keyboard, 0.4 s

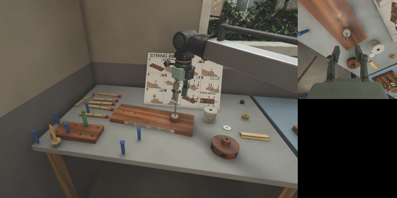R 134 331 618, 0 100 0, 79 0 61, 45. Base. Camera 494, 0 49 87, 100 0 0

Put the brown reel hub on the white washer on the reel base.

> d70 f24 s69 e1 z6
